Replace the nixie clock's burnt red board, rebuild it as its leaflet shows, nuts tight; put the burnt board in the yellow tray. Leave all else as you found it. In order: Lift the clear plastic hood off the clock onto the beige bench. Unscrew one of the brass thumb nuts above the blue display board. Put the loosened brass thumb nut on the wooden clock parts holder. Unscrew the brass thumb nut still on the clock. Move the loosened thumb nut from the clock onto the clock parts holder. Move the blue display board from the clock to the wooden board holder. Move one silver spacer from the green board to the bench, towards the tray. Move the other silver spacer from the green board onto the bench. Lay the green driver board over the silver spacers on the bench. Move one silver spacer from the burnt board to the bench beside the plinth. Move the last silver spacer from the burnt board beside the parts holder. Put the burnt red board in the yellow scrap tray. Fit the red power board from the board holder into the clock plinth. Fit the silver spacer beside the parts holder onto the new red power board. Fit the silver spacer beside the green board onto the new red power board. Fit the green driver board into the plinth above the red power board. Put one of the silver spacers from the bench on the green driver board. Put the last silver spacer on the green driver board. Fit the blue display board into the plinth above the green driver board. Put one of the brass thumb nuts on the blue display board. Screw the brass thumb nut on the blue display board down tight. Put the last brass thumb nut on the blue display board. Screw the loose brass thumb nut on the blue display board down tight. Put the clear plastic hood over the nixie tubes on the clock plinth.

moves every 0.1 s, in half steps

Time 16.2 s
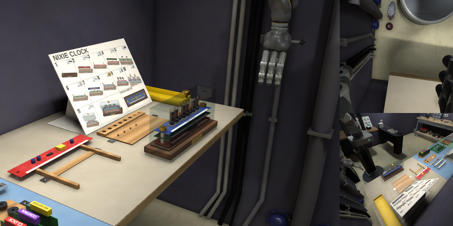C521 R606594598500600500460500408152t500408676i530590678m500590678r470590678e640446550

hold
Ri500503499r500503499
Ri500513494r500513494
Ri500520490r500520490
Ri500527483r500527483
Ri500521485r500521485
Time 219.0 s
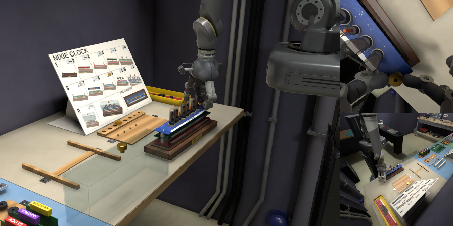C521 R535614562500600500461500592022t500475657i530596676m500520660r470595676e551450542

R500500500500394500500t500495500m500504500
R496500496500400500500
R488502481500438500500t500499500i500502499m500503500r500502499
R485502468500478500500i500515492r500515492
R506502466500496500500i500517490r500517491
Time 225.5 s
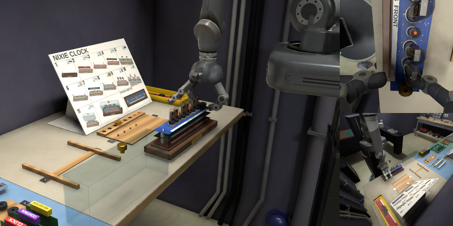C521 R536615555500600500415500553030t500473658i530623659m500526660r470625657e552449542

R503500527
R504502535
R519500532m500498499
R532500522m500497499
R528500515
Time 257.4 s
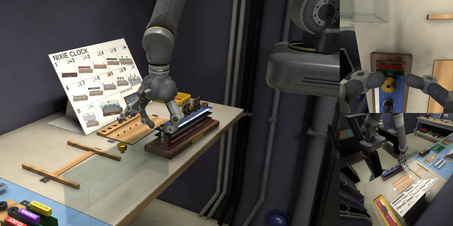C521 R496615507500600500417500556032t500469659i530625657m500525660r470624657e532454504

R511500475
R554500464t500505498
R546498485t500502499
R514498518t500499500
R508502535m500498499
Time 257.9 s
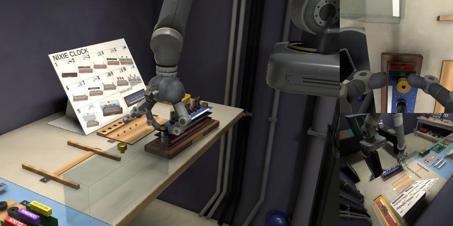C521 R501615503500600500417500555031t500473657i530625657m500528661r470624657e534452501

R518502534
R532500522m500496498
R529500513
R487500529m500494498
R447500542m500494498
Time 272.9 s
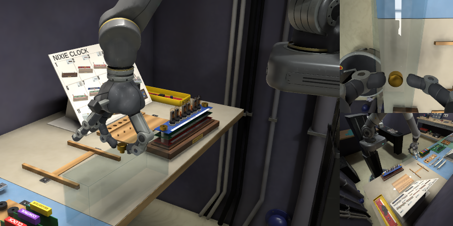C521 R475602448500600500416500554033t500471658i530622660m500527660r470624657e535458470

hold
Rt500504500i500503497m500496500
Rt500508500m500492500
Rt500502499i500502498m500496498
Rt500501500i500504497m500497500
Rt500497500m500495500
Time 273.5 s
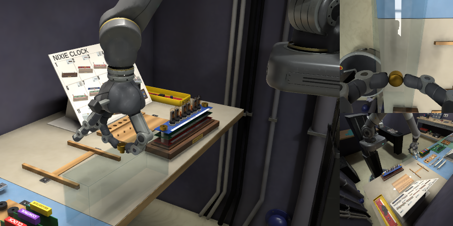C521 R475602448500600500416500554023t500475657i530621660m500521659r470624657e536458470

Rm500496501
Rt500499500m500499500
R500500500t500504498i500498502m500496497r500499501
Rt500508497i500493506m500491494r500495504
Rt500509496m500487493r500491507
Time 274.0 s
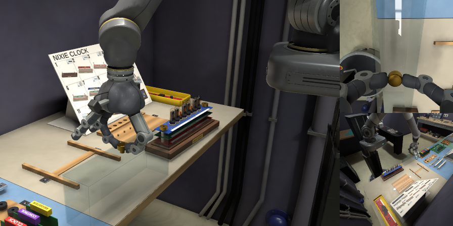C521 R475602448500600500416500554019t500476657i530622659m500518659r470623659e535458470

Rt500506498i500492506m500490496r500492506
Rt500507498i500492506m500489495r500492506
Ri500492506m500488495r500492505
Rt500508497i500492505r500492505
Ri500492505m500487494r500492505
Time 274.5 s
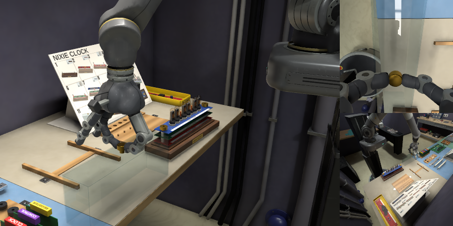C521 R475602448500600500416500554017t500477657i530610669m500517659r470609669e535458470

R500496500t500508497i500492505r500492505
R500482500i500492504m500486493r500492505
R502462504r500492504
R510436519t500509496i500496502m500485493
R520418538i500495502
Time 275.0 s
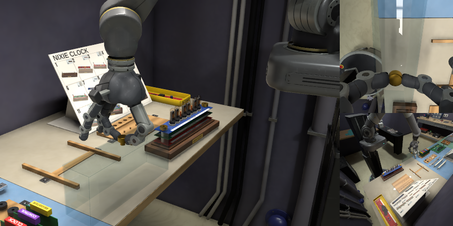C521 R476595449500600500416500554017t500477658i530599674m500517660r470597675e540453472

R528416557m500485492r500497501
R532424570
R534428572
R534428572
R536428572
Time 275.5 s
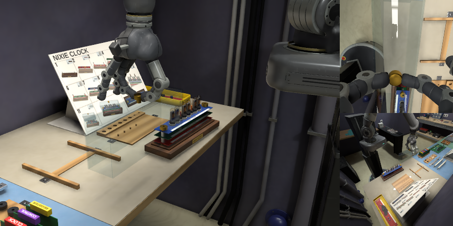C521 R485574467499600500416499554017t500477658i530595676m500517660r470595676e556438485

R536432574
R539450581500502498500
R542472589
R546488596
R546496596
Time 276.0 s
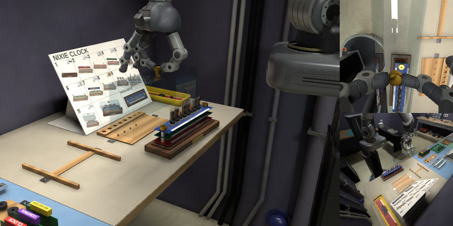C521 R497563491499600499416500555017t500477658i530595676m500517660r470594676e572430496

R546498596
R546498594502502500500
R546498594
R546498594
R546498596
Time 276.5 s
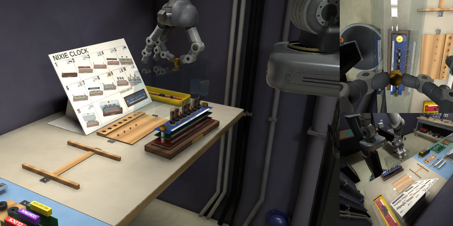C521 R508563515499600499417499556017t500477658i530595676m500517660r470594676e582427503

R544498591
R536496574
R526496553
R513498528
R503498506
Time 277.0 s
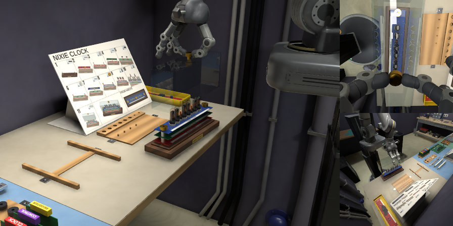C521 R518563535499600499417499556017t500477658i530595676m500517660r470594676e585427506

hold
hold
R498522500502502498500
R498548502504502498500
R498566500
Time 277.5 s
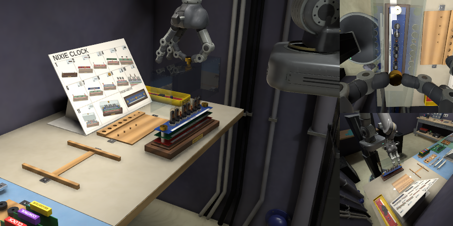C521 R518569535500600501417499556017t500477658i530595676m500517661r470594676e579428506

R500572500
R502574500
R502572500
R500556500
R500538500
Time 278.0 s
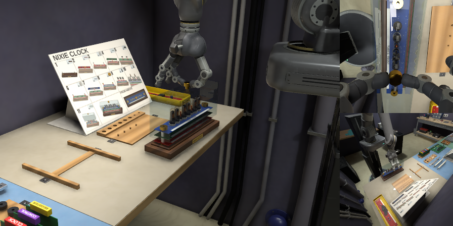C521 R518588535501600502417500556017t500477658i530595676m500517660r470594676e561434509

R502518500
hold
hold
hold
R500502500
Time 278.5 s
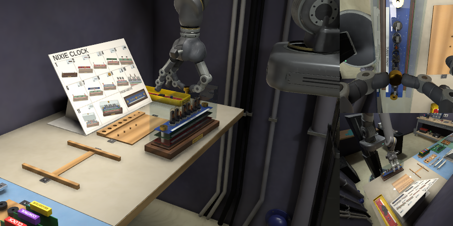C521 R518592535500600502417499556017t500477658i530595676m500517660r470594676e558436510

R500510500498498502500
R500512500
R500512500t500506497m500489494
R500506500t500502499m500496498
Rt500499500m500501500
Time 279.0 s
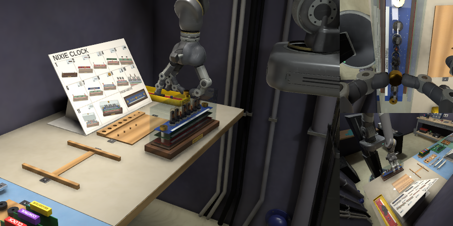C521 R518595535499600501417499556017t500477658i530595676m500518661r470594676e556437512

Rt500498500m500502500
R500500500t500497500m500503500
Rt500496500m500504500
Rt500491500i500514493m500509499r500514493
Rt500494499i500520489r500520489
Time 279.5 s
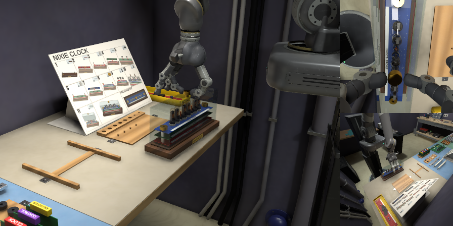C521 R518595535499600501417499556028t500472658i530598675m500523661r470598675e556437512

Rt500497500i500522486r500520488
Ri500515489r500516489
Rt500501500i500510492r500511491
Ri500506495r500507494
Ri500504497
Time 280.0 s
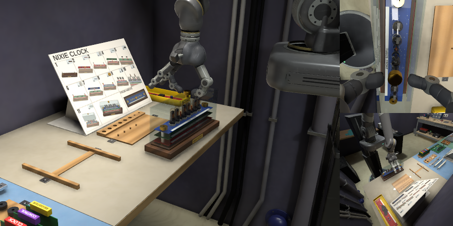C521 R518595535499600501417499556036t500469658i530622659m500529660r470622659e556437512

hold
Ri500501499r500501499
hold
hold
R502482500t500493502i500503497m500507502
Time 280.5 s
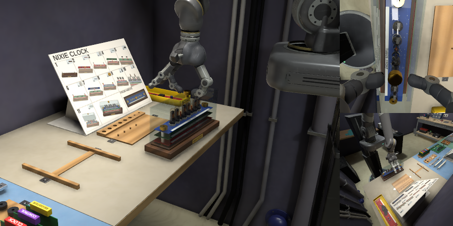C521 R518595535499600501417499556036t500469658i530622660m500529660r470624657e556437512

R504464498
R509448495
R515440492m500502500
R521430488
R524426487
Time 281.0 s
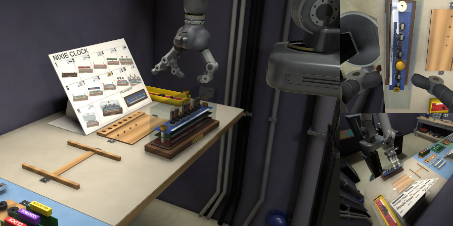C521 R521580533499600501417498556049t500463659i530622659m500535662r470624657e572430507

R519438490
R513458493
R506480497
R502494498
hold
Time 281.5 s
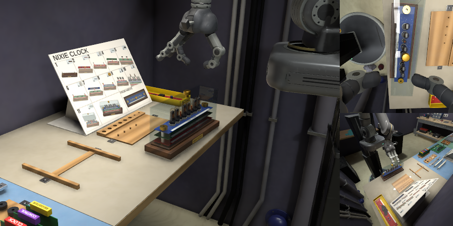C521 R525570532499600501417499556049t500463660i530622659m500535662r470624657e585427506

hold
hold
hold
hold
hold
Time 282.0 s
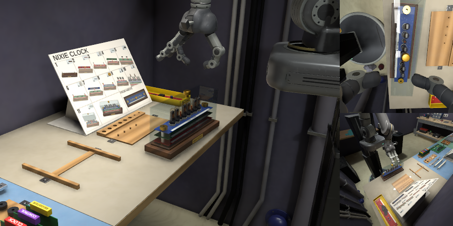C521 R524570532499600501417499556049t500463660i530622659m500535662r470624657e585427506

hold
hold
hold
hold
hold
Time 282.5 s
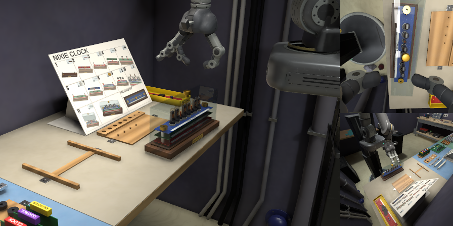C521 R524570532499600501417499556049t500463660i530622659m500535662r470624657e585427506

done
